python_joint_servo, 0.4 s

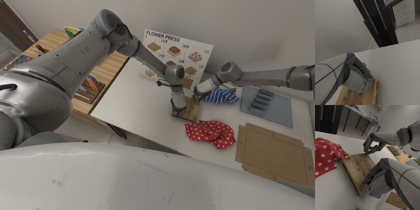R joints 69 45 -113 71 -28 45 65, 565 -160 56, 0 0 -100, -38 92 0, 0, tips 18 45 133, 25 56 134, 7 59 135, -11 44 68. L joints 81 20 -123 73 -29 48 57, 456 -26 56, 0 0 -100, 88 47 0, 0, tips 18 -47 132, 25 -60 135, 7 -55 133, -11 -43 67. Torso joints 856. Base. Camera 121 11 735, 46 9 -88, 19 -98 0
right.servo_j([1.207, 0.783, -1.967, 1.235, -0.492, 0.783, 1.135])
right.gripper.move(0.000)
right.move_thumb(0.018, 0.045, 0.133)
right.move_index(0.025, 0.056, 0.134)
right.move_middle(0.007, 0.059, 0.135)
right.move_ring(-0.011, 0.044, 0.068)
left.servo_j([1.413, 0.342, -2.153, 1.278, -0.513, 0.846, 0.988])
left.gripper.move(0.000)
left.move_thumb(0.018, -0.047, 0.132)
left.move_index(0.025, -0.060, 0.135)
left.move_middle(0.007, -0.055, 0.133)
left.move_ring(-0.011, -0.043, 0.067)
torso.move(0.856)
base.move(0.000, 0.000, 0.000)

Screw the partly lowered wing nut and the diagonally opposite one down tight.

right.servo_j([1.171, 0.875, -1.959, 1.403, -0.441, 0.471, 1.356])
right.move_thumb(0.018, 0.055, 0.129)
right.move_index(0.024, 0.051, 0.133)
right.move_middle(0.006, 0.050, 0.132)
right.move_ring(-0.011, 0.044, 0.066)
left.servo_j([1.448, 0.112, -2.139, 1.039, -0.827, 1.308, 0.490])
left.move_thumb(0.020, -0.070, 0.121)
left.move_index(0.023, -0.044, 0.129)
left.move_middle(0.006, -0.044, 0.128)
left.move_ring(-0.011, -0.045, 0.062)
